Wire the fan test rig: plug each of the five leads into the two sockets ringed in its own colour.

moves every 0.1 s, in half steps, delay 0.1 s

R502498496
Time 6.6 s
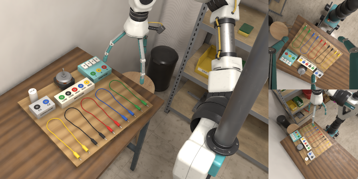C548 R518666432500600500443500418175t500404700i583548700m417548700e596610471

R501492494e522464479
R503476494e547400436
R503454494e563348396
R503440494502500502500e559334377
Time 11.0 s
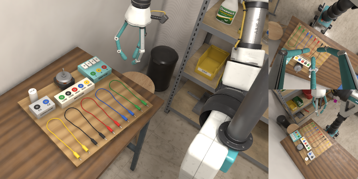C548 R516655424497599486442487419027t500481699i517510700m483510700e606574446

R489498453475506507500e509506509
R486496451471508507500e511506509
R482492450469510508500e511508509
R478490450465512508500e511508509
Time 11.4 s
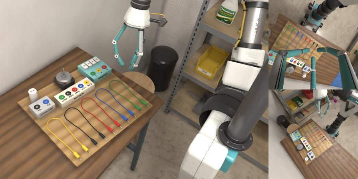C548 R513655415493595470439472426027t500481699i517510700m483510700e607574447

R473486453465516510500e511508509
R469482455463518512500e513508511
R465478460461522512500e513508511
R458474468459526513500e513508511
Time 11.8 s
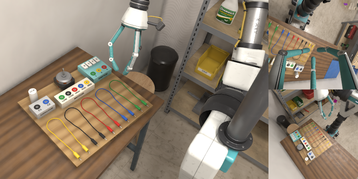C548 R508652407484587453435455438027t500481699i517510700m483510700e609575447

R453472477459530513500e513510511
R447470490459534513500e515510510
R444470502459538511500e515510510
R440470519459544511500e517510510
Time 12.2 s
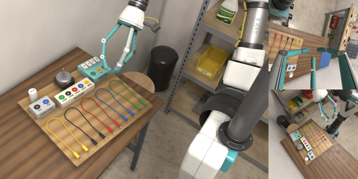C548 R498646403468572438430438464027t500481699i517510700m483510700e611575448

R440474535459550509500e517510510
R439480551458554507500e519512512
R441486567458558503500e518514514
R445496581455562497500e518516516
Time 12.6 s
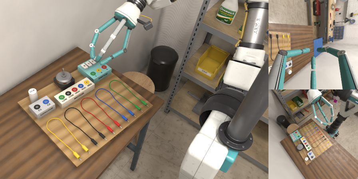C548 R486641410446553435428430503027t500481699i517510700m483510700e613577450

R452508594453566491500e518518518
R461520603448570486500e518520520
R470534608443572478500e517522522
R482550607437572473500e515526526
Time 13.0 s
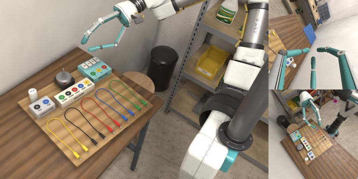C548 R476643431422538449437447556027t500481699i517510700m483510700e615579452

R492566604428572468500e516530530
R505584596421572463500e514534533
R518598585413572459500e516538534
R532612571407572456500
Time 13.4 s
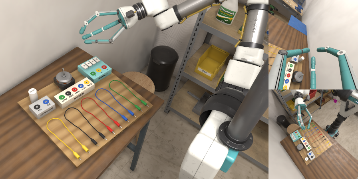C548 R474654448413536466460487591027t500481699i517510700m483510700e618585458

R546626555402570453500
R563636541396570451500e530552537
R580636529388572454500e544564537
R593630520381574461500e569584541
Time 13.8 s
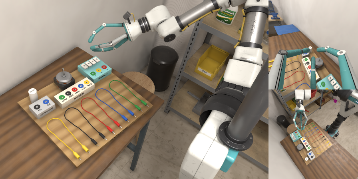C548 R483677460413544479505550586027t500481699i517510700m483510700e622594464

R594610514382570473500e591604540
R580584509392562488500e599618535
R559560505406552503500
R538546500417544511500
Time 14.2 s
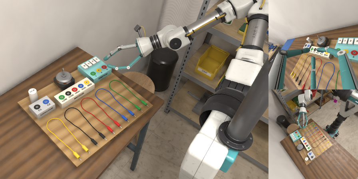C548 R498696463411543484539589524027t500481699i517510700m483510700e638612470

R521540490421538515500
R507540473423532515500e566654513
R493540456423528515500e545664507
R479540438423522515500e529666505
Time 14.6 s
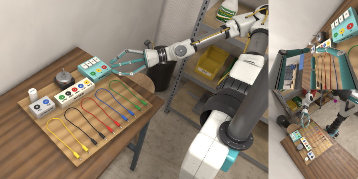C548 R502703462405528488530591471027t500481699i517510700m483510700e650638472

R465538419427512514500e508664503
R451528405437500511500
R437520388451486512500
R428510381469472512500
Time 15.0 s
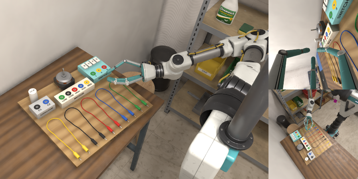C548 R497708448402514485520572433027t500481699i517510700m483510700e649666473

R428500381492460515500
R435492387510452517500
R446488391524446519500e419568509
R454488396533444522500e413550512
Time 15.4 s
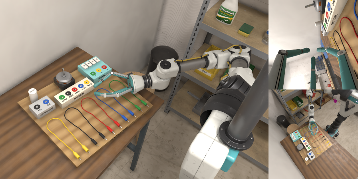C548 R485708427408504462530571436027t500481699i517510700m483510700e635683474

R465490399537442526500e409536514
R475490402539442528500e405526513
R484492407539442528500e403514513
R490494413539442528500e401504513
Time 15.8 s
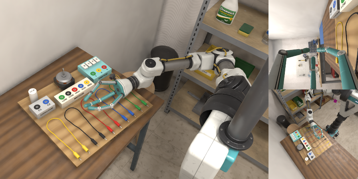C548 R480707407426503433535587465027t500481699i517510700m483510700e618688477

R497498420537440528500e399494513
R506500427537440528500e399484511
R511502436537442528500e400474509
R516504446537442526500e404466507
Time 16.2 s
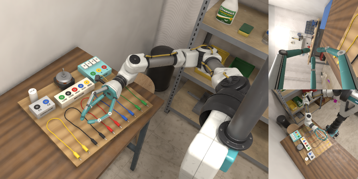C548 R481708392453510412525597498027t500481699i517510700m483510700e600686479

R519506458535442524500e406460505
R521506469535444524500e410454502
R522506479533446522500e415450499
R523506489532446520500e419446497
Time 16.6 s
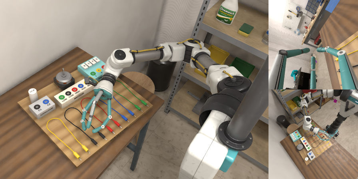C548 R486710385483525405506597524027t500481699i517510700m483510700e584679480

R524504499530448519500e423442495
R523502509528450517500e429440492
R522500516528452513500e434438489
R519498522527454511500e438438487
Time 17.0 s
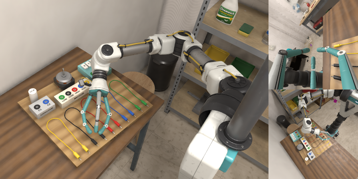C548 R492712386509541409485591539027t500481699i517510700m483510700e571668479

R517494528525456509500e444438486
R516490532523460509500e450440485
R514488535523462507500e456442485
R512486537523466505500e458444483
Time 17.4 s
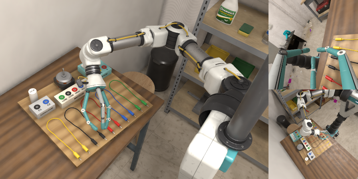C548 R496712392528555421468583546027t500481699i517510700m483510700e562657476

R510484537521468504500e466448484
R510480535518470502500e466452482
R510480533516474500500e472454483
R508480531514476500500e476460485
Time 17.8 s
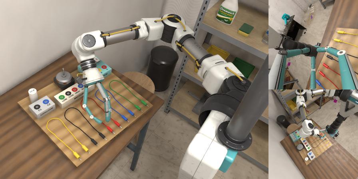C548 R499710400541564435457576548027t500481699i517510700m483510700e556648473

R505480530514480500500e480464486
R505480526512482501500e480470486
R504482522510484499500e485474488
R504484518508488499500e487478489
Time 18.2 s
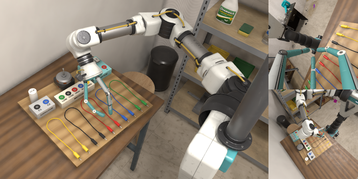C548 R501708406548569445451572549027t500481699i517510700m483510700e552642471

R502486514506490499500
R503490510506494499500
R502494504504496500500
hold
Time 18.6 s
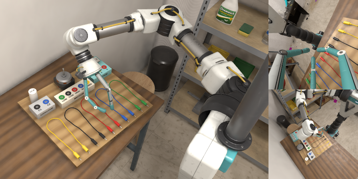C548 R501706410551570451449571549027t500481699i517510700m483510700e551640470

R500496498
hold
hold
hold
R502520498t500502500i496498499m504498499
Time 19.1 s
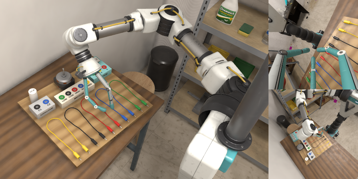C548 R501706410551571451449571549027t500481699i517510700m483510700e551640470

R502542498t500506498i491495497m509495497
R502570498t500500501i500500501m500500501
R500586498t500498501i503502501m497502501e490542497
R500594496t500497501
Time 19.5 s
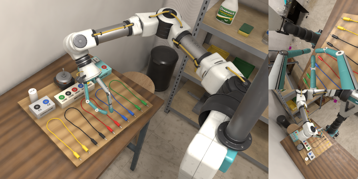C548 R501716410552570451449571548022t500482700i515509699m485509699e550645470

R502594498
R502584498
R502570498
R502542498
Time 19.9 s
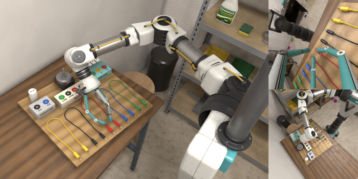C548 R501732410552570451449571548025t500481700i516509699m484509699e549653469

R502518496
hold
hold
hold
R502512496500498502500t500501500i499499500m501499500
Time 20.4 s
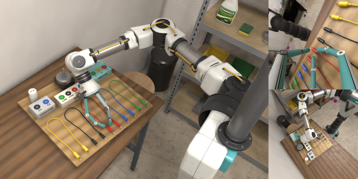C548 R501734410552571451449571549025t500481700i516509699m484509699e548654469

R502528496502496502500t500510497i488493496m512493496
R504536496t500502500i499499500m501499500
R502532496t500506498i493496498m507496498e491514493
R502518496t500516494i481489492m519489492
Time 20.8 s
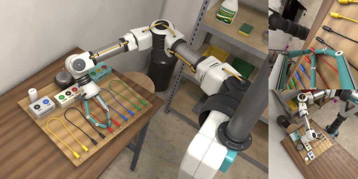C548 R502740410552571453447570548012t500487698i510506698m490506698e547657468

R502508498500500500500t500502500i497499500m503499500
Rt500495503i506505503m494505503
Rt500494503i507506503m493506503
R502502496i507507503m493507503
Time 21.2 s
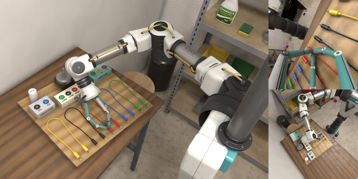C548 R502740410552571452448570548010t500485700i509503698m491503698e547657468

Rt500492500i484493493m516493493
Rt500493499i479491490m521491490
Rt500497499i481492491m520492491
Ri482497493m518497493
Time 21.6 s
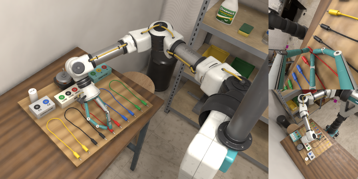C548 R502741410552571453448570548012t500478699i507499696m493499696e547657468

Ri482499494m517499494
Rt500501500
hold
hold
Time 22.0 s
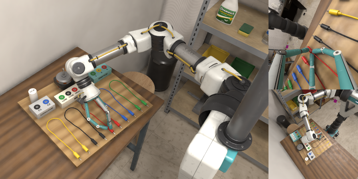C548 R502741410552571453448570548011t500479699i507499696m493499696e547657468

hold
hold
R498474500502498504500
R494448505505498509500
R489424511515494523500
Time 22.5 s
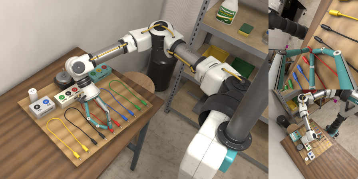C548 R501737410551573454446569548011t500479699i507499696m493499696e548655468

R486418516522492538500
R478418523527488547500e549416527
R475422527530488551500e553420524
R471428531530488553500e557430522
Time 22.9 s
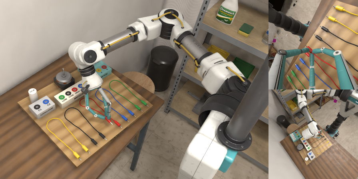C548 R496725415532589469428545553011t500479699i507499696m493499696e556641473

R468434534530488553500e561442523
R464438538530488553500
R462446540530488553500
R461450543530488553500
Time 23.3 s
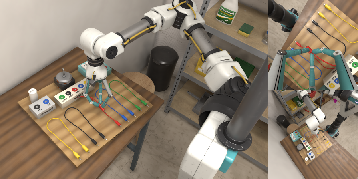C548 R488715424503599488415509553011t500479699i507499696m493499696e566632476

R461456545530486553500
R459462547530488553500
R455468549530488553500
R453476550530488553500e555520520
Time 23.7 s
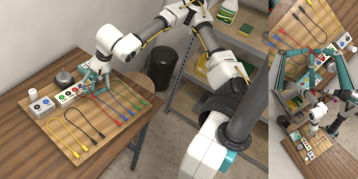C548 R477707435467594507416468543011t500479699i507499696m493499696e576631480

R451482552530488553500
R451494552532488553500
R452510554530488553500
R449532552525490545500
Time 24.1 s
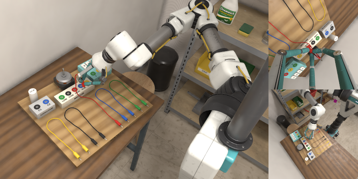C548 R468706445443580519426440530011t500479699i507499696m493499696e584639483

R453552550520492536500
R466566536512494521500e513568505
R480566520e508550503
R491544507e502530500
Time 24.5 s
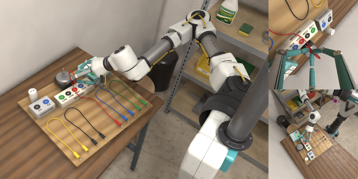C548 R461715452431568523435427521011t500479699i507499696m493499696e586651484

Re502516500
R500504496
hold
hold
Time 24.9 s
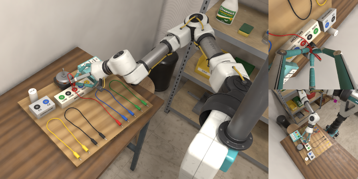C548 R460718453430568523436426521011t500479699i507499696m493499696e586653484

R502508496502500500500
R501516494504500498500
R501518494
R500514496502500498500
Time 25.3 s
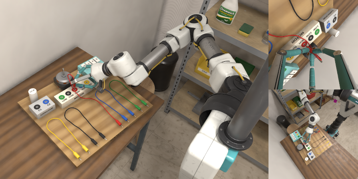C548 R460721452431568523435427520011t500479699i507499696m493499696e585654484

R502512498
R504514496
R506516495
R506520495
